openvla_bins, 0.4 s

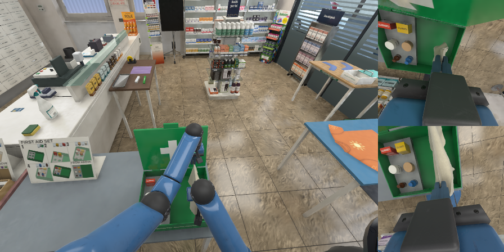R 36 306 677, -3 45 89, 100 -6 6, 4. L 22 187 808, 0 73 68, 100 -5 6, 6. Base. Camera 1748, 0 -73 -68

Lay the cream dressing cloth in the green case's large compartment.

152 155 156 114 129 129 0 152 155 156 140 128 128 16 128 128 128
